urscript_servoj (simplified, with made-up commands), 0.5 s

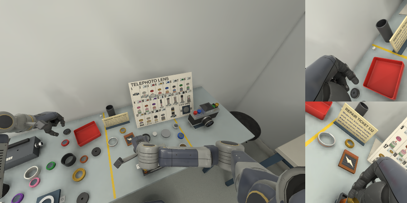R joints 24 43 -100 107 7 -81 71, 383 38 79, 1 3 -100, 97 26 2, 0, tips 10 55 118, 19 42 120, 6 59 128, -10 43 56, -22 42 51. L joints 77 47 -58 97 54 -82 -13, 483 400 192, 0 -1 -100, -99 17 0, 21, tips 15 -22 125, 15 -72 126, 6 -44 74, -10 -40 66, -21 -39 60. Torso joints 688. Base. Camera 115 -5 702, 70 -8 -71, -11 -99 0
right: servoj([0.4151, 0.7422, -1.7475, 1.8646, 0.1147, -1.4193, 1.2461])
right: rq_move(255)
right: set_thumb([0.010, 0.055, 0.118])
right: set_index([0.019, 0.042, 0.120])
right: set_middle([0.006, 0.059, 0.128])
right: set_ring([-0.010, 0.043, 0.056])
right: set_little([-0.022, 0.042, 0.051])
left: servoj([1.3433, 0.8272, -1.0049, 1.6845, 0.9395, -1.4293, -0.2298])
left: rq_move(199)
left: set_thumb([0.015, -0.022, 0.125])
left: set_index([0.015, -0.072, 0.126])
left: set_middle([0.006, -0.044, 0.074])
left: set_ring([-0.010, -0.040, 0.066])
left: set_little([-0.021, -0.039, 0.060])
set_torso([0.688])
set_base([0.000, 0.000, 0.0000])

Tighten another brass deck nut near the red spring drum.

right: servoj([0.4171, 0.7428, -1.7486, 1.8663, 0.1135, -1.4266, 1.2453])
right: rq_move(253)
right: set_thumb([0.015, 0.072, 0.107])
right: set_index([0.022, 0.034, 0.115])
right: set_middle([0.004, 0.035, 0.116])
right: set_little([-0.022, 0.041, 0.051])
left: servoj([1.3446, 0.8266, -1.0047, 1.6843, 0.9403, -1.4291, -0.2315])
left: set_thumb([0.015, -0.022, 0.124])
left: set_middle([0.006, -0.043, 0.074])
set_base([0.000, 0.000, -0.0001])
